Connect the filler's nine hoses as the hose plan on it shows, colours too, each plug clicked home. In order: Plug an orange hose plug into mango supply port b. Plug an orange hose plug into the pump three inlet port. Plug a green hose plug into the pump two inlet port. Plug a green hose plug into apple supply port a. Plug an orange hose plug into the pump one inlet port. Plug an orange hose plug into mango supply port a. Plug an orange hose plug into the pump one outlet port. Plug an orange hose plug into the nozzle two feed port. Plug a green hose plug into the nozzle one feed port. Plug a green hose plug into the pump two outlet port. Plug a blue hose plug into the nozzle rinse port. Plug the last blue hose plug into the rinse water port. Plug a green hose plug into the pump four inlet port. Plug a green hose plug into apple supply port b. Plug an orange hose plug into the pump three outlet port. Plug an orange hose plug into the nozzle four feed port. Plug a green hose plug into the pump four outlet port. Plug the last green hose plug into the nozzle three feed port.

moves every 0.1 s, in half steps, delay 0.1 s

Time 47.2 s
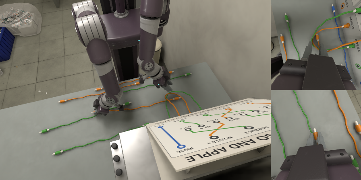C561 R430691319442582498495500600014e455580347 L532671343558581496493500400028e507564378

R397496485 L400510469500466502500
R397496485 L404516470500468502500
R399498487 L424538479500472500500
R403498488 L451558488498476500500
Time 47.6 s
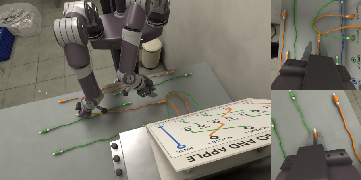C561 R408691315443582498495500600014e440580344 L512675337557582510516501401028e497577373

R417496490 L481562495498484502500
R439494492 L498552500498492502500
R468496497 L506530503
R490496500
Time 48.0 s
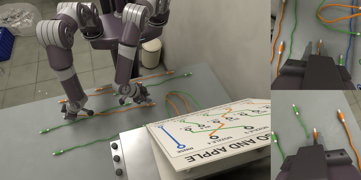C561 R395691313442582497495500600014e430580343 L509686336556582514524500403028e495587370

L502500500
hold
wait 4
R504498503 L503498505
R506498501
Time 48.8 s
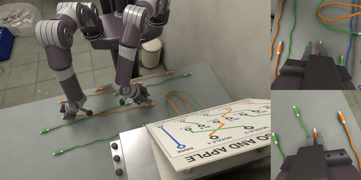C561 R395691313442581497495500600014e430580343 L510686336556582513524500403028e495587370

hold
hold
hold
L504512487500504500500
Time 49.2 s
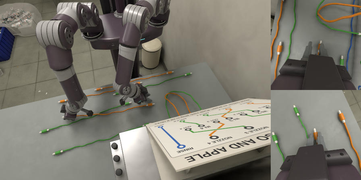C561 R395691313442581497495500600014e430581343 L510686336556582513524500403028e495587370

L506524475500508500500
L506530475500508500500
L503530482500506500500
L501528492500504500500
